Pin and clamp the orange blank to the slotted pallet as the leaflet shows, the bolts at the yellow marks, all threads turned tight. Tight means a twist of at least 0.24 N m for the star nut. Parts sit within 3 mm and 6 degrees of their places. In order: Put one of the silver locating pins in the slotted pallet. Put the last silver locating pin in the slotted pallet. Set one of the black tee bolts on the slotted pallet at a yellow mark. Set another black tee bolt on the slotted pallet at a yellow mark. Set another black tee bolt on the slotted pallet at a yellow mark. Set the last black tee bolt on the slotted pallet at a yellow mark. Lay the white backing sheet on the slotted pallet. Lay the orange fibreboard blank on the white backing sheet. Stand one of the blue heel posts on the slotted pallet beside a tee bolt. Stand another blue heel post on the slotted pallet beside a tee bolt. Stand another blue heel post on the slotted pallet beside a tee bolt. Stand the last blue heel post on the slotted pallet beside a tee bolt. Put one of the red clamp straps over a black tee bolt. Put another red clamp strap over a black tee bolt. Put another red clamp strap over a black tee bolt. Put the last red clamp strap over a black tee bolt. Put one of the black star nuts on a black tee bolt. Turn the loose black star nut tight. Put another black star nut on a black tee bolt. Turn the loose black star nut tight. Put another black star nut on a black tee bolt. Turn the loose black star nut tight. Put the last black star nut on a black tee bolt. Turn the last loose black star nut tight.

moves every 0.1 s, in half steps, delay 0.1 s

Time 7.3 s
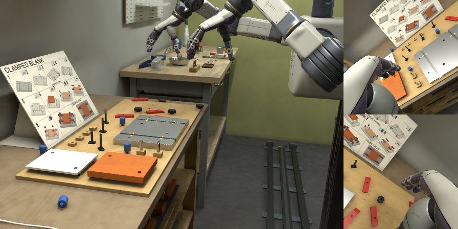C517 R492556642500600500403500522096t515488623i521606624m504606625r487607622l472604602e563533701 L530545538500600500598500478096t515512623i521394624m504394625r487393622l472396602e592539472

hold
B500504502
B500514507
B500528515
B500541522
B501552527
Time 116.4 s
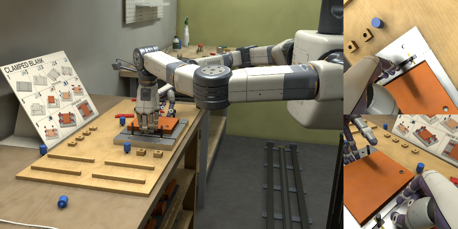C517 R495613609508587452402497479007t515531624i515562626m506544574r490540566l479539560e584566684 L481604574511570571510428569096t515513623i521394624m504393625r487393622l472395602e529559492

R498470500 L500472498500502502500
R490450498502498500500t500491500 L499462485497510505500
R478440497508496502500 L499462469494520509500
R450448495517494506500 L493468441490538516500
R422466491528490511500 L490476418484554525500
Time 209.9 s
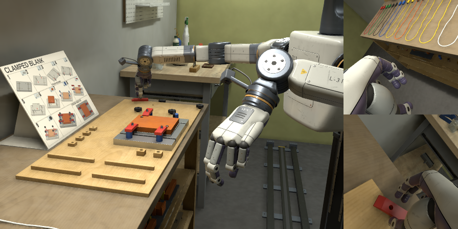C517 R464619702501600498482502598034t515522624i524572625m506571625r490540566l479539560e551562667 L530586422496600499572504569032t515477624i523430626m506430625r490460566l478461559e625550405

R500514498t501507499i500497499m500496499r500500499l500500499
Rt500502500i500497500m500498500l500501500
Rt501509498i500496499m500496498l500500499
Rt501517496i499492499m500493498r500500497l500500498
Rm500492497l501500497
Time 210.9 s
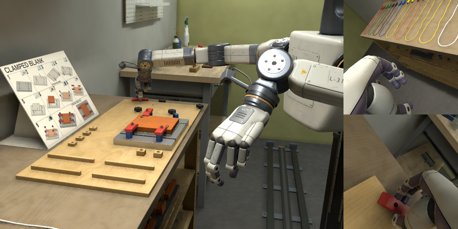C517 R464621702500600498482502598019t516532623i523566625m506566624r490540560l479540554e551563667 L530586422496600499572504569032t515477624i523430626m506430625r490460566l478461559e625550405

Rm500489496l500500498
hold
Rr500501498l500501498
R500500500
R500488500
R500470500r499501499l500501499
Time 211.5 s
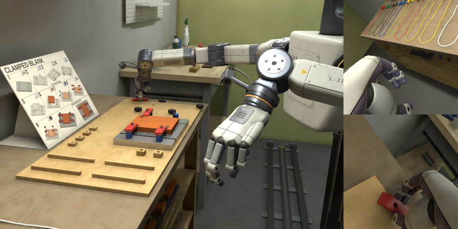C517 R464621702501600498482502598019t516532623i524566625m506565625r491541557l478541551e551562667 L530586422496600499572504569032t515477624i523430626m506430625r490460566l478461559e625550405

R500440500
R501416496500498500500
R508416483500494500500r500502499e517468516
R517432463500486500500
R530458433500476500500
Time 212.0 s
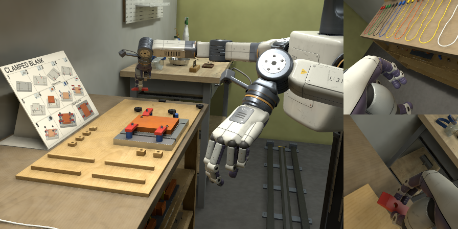C517 R465605700500600498479502598019t516532623i524566625m506565625r490542556l478542551e555556671 L530586422496600499572504569032t515477624i523430626m506430625r490460566l478461559e625550405

R542478405500466500500
R553490385498460500500
R557490376498456500500
R556490371498454498500
R556492369498454498500
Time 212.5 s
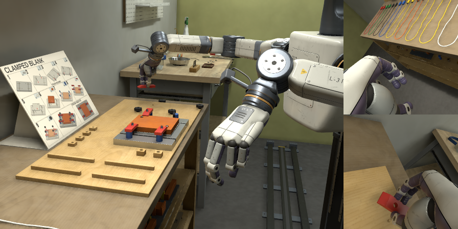C517 R476599674500600499449501586019t516532623i524566625m506565625r490543555l478542551e569554679 L530586422496600499572504569032t515477624i523430626m506430625r490460566l478461559e625550405

R555492373498454500500
R555492373498454500500
R556490371498454498500
R556490371498454498500
R556490369498454500500
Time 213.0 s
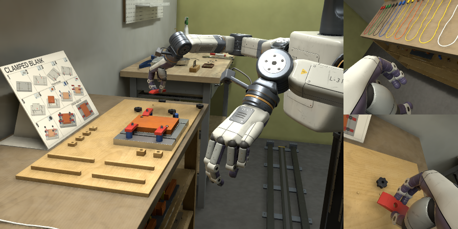C517 R490597642501600499420502560019t516532623i524566625m506565625r490543555l478542551e574553681 L530586422496600499572504569032t515477624i523430626m506430625r490460566l478461559e625550405

R556492371498454500500e479500493
R552492380498456498500e470500489
R547492392498460498500e464498486
R536502416498470500500
R523512442500480500500
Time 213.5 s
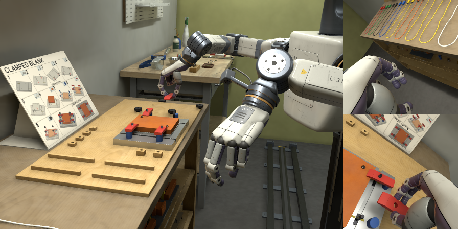C517 R503594612502600500404502527019t516532623i524566625m506565625r490543555l478542551e567553678 L530586422496600499572504569032t515477624i523430626m506430625r490460566l478461559e625550405

R513524470500490500500
R505528489
R500520498498498500500
hold
hold
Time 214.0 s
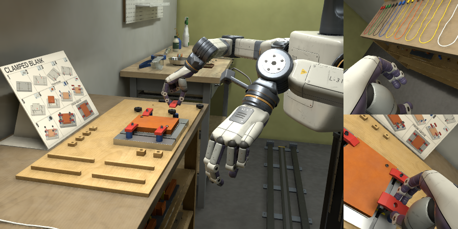C517 R505599606502600500402502520019t516532623i524566625m506565625r490543555l478542551e565555677 L529586422496600499572504569032t515477624i523430626m506430625r490460566l478461559e625550405

hold
R500512500
R502524500502498502500
R504528501502496502500
R502524500501496504500
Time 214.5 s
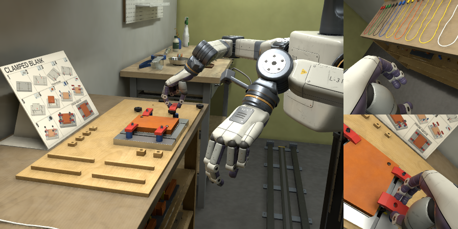C517 R505604606501600500402501518019t516532623i524566625m506565625r490543555l478542551e566555677 L529586422496600499572504569032t515477624i523430626m506430625r490460566l478461559e625550405

R500518500
R500514500
R500508500
R500504500
hold
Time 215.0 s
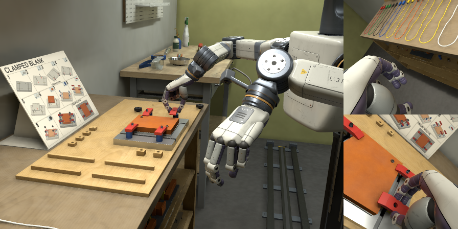C517 R505606606500600500402499518019t516532623i524566625m506565625r490543555l478542551e566556677 L530586422496600499572504569032t515477624i523430626m506430625r490460566l478461559e625550405

hold
R500506500
R500512500
R498516500
R498514500t500515495i499492498m499491497
Rt500505499i500497500m500497499
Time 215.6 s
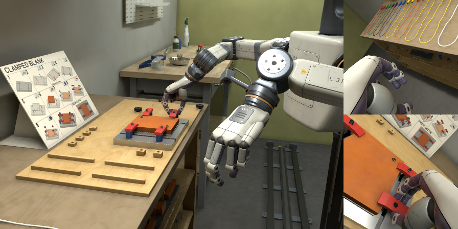C517 R505609606500600500402500518019t516532623i524566625m506565625r490543555l478542551e566557677 L530586422496600499572504569032t515477624i523430626m506430625r490460566l478461559e625550405

Rt500499500i500501500m500501500
Rt500497500i500503500m500503500
Rt500497500i500504500m500504500
R500502500i500503500
Rt500497500i500501500m500501500r500499501l500499501
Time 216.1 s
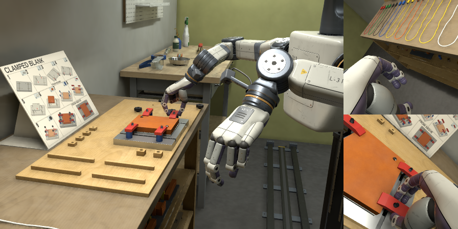C517 R505609606499600500402499518026t516528624i524570625m506569625r490543555l478542551e566557677 L530586422496600499572504569032t515477624i523430626m506430625r490460566l478461559e625550405

Rt500496500r500499502
Rm500501500r500499505l500499504
Rm500501500r500499504l501499504
Rt500498500r500499507l501499506
Rr500500504
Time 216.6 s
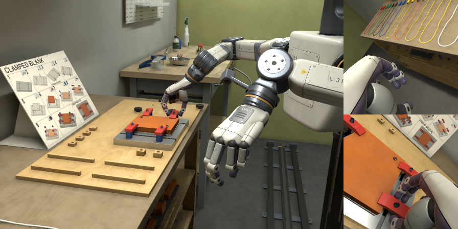C517 R505610606500600500402499518031t516524624i524570625m506570625r490541561l478540555e566557677 L530586422496600499572504569032t515477624i523430626m506430625r490460566l478461559e625550405

Rt500499501i500501500r500501503l500499504
Rr500500502l500500502
R500492500t500493500i500507500m500507500
R500478500t500493500i500507500
R500464508500498500500r500499501
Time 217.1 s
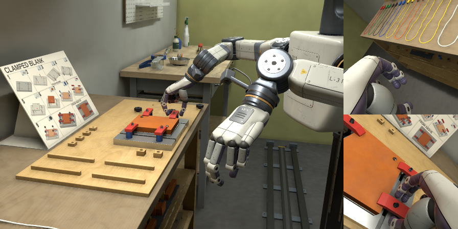C517 R505608606499600500402499518042t515519624i524575625m506576625r490541565l478539559e566556677 L530586422496600499572504569032t515477624i523430626m506430625r490460566l478461559e625550405

R499456520500494500500
R497462549500488500500
R496478581500478502500
R495492612500470502500
R495496630500464502500
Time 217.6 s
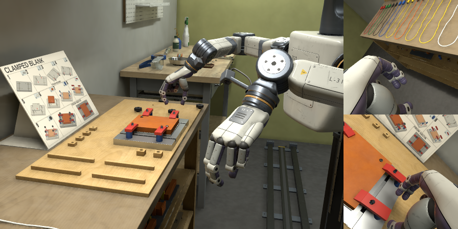C517 R505601621499600501400499503046t515516624i524577625m506577625r490540566l478540559e585550684 L529586422496600499572504569032t515477624i523430626m506430625r490460566l478461559e625550405

R495496632499464504500e616468514
R492496623499468504500e589478506
R493502601499472504500e559488501
R496514571500480502500e531492499
R499524543500488502500e513496499
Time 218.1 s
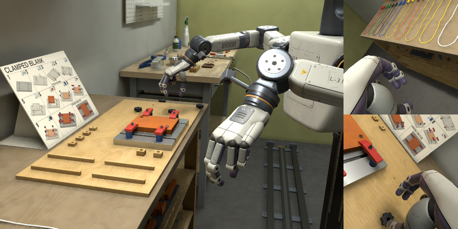C517 R503601649497600499403497478046t515516624i524577625m506577625r490540566l478540559e605545685 L530586422496600499572504569032t515477624i523430626m506430625r490460566l478461559e625550405

R500532518e504502501
R500526502
R500516498
hold
hold
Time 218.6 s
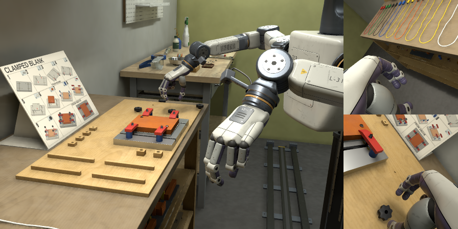C517 R503606651496600499403496476046t515516624i524577625m506577625r490540566l478540559e605545685 L530586422496600499572504569032t515477624i523430626m506430625r490460566l478461559e625549405

hold
R500508500
R498518500
R498532500
R498542500
R500546500
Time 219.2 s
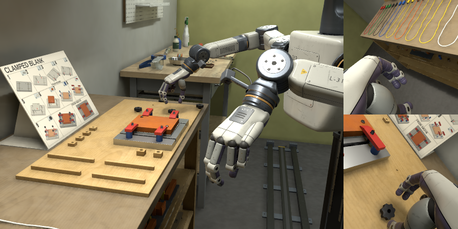C517 R503612651497600499403496476046t515516624i524577625m506577625r490540566l478540559e603545685 L530586422496600499572504569032t515477624i523430626m506430625r490460566l478461559e625549405

R498544500
R498536500
R498524500
R500514500
hold
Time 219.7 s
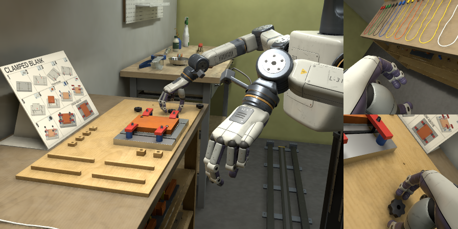C517 R503620651496600499403496476046t515516624i524577625m506577625r490540566l478540559e601545685 L529586422496600499572504569032t515477624i523430626m506430625r490460566l478461559e625549405

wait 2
Rt500513500i500488500m500489500
hold
Rm500489500
Rt500509498i499497499m500496499r500500499
Rt502525492i498490497m499490496r500500497l501500498
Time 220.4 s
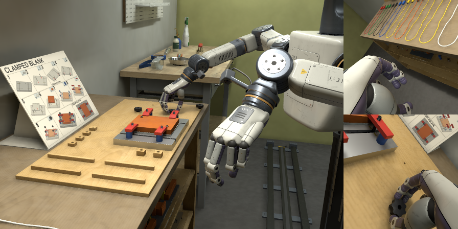C517 R503620651496600499403496476028t515525625i524568626m506569626r490540566l478540559e601545685 L530586422496600499572504569032t515477624i523430626m506430625r490460566l478461559e625549405

Rt504538483i498483494m499483492
Rt504535484i498483494r500500497l501500497
Rt504535485i498480494m500481492r500500497
Rt503533486i497481494l500500498
Rt503532487i497482494m500482493r500500497l500500498
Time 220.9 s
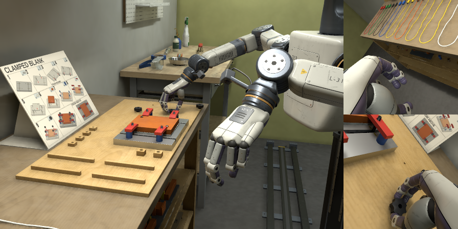C517 R503620651496600499403496476024t515528624i525567625m506569625r490540562l479540556e601545685 L530586422496600499572504569032t515477624i523430626m506430625r490460566l478461559e625549405

Rt503528489i497485495m500485494r500500497l500500498
R500498500t503523493i498488497m500488496l500501498
R500486500t502520493i498489497m500489496r500501497l500501498
R500470500t502519494i498490497l500501498
R500440500t502518495m499490497l500501498
